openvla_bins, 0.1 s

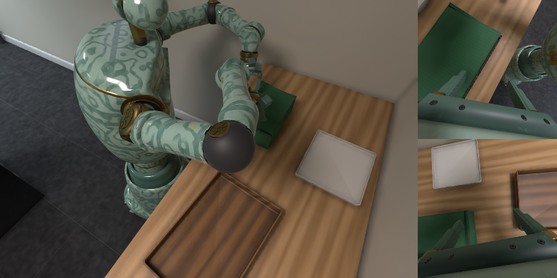R 150 -26 773, 42 69 59, -47 72 -51, 110. L 139 -191 970, -7 86 50, -97 -18 17, 90. Base. Camera 794, -4 -59 -81

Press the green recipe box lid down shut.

128 128 128 128 128 128 255 128 130 131 128 128 128 208 128 128 128
